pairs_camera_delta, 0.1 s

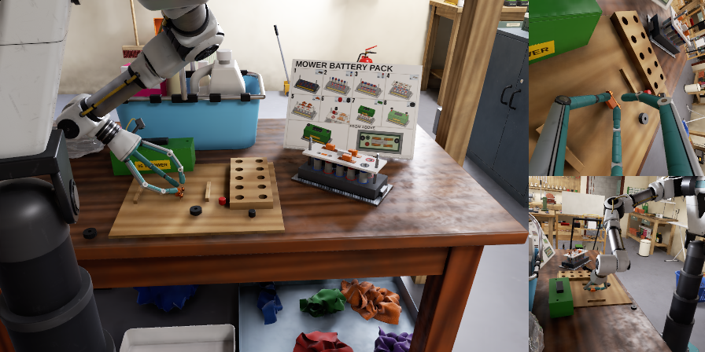R -232 24 1130, 70 61 37, 40 9 -91, 23, tips 0 -20 198, 14 8 197, -14 8 197. Base. Camera 596, 0 -88 -47

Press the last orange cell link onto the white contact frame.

position x=+4 y=+8 z=+4 rotation rx=-0.1 ry=-0.4 rz=-0.2 grip=+3 thumb thumb_x=+0 thumb_y=-4 thumb_z=+1 index index_x=+7 index_y=+4 index_z=+2 middle middle_x=-7 middle_y=+4 middle_z=+2 | base forward=+0 left=+0 turn_left=+0.0
